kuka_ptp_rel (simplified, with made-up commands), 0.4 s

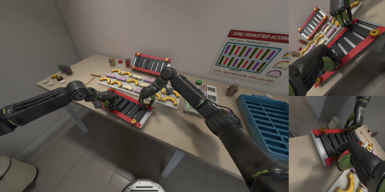R joints 62 17 -51 74 83 -85 -50, 512 -17 44, 0 -1 -100, -10 99 -1, 16, tips 15 31 124, 24 62 125, 6 63 125, -10 40 59, -21 39 54. L joints 70 58 -76 110 72 -54 12, 487 187 43, 0 0 -100, -76 65 0, 0, tips 15 -43 124, 23 -49 125, 6 -49 124, -10 -43 56, -21 -41 51. Torso joints 419. Base. Head 0 44. Camera 102 0 512, 72 0 -69, 0 -100 0

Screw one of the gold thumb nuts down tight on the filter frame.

R: PTP_REL {A1 -3.30, A2 3.36, A3 0.20, A4 10.25, A5 -9.31, A6 6.30, A7 21.22}
R: GRIP(1.3)
R: SET_ring({ring_x 0.1, ring_y 1.2, ring_z -2.4})
R: SET_little({little_x -0.4, little_y 1.0, little_z -1.0})
